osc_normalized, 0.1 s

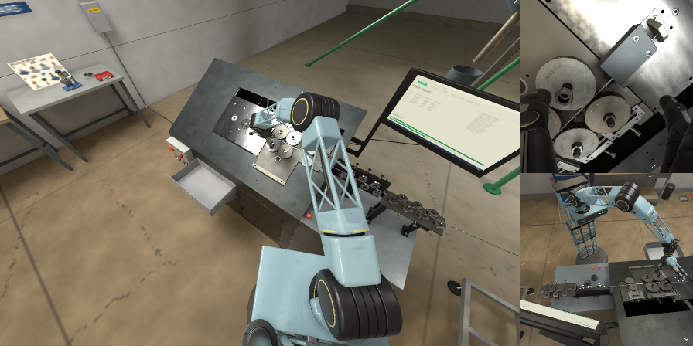R 971 307 1134, 60 -19 -78, 78 33 53, 152, tips 0 -92 176, 30 125 157, 0 90 178, -30 125 157. Base. Camera 14 215 1939, 60 10 -79, 16 -99 0

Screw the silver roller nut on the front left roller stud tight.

[0.002, 0.001, 0.002, 0.000, 0.000, 0.000, -1.00, 0.000, 0.000, 0.000, 0.000, 0.000, 0.000, 0.000, 0.000, 0.000, 0.000, 0.000, 0.000, 0.000, 0.000, 0.000]
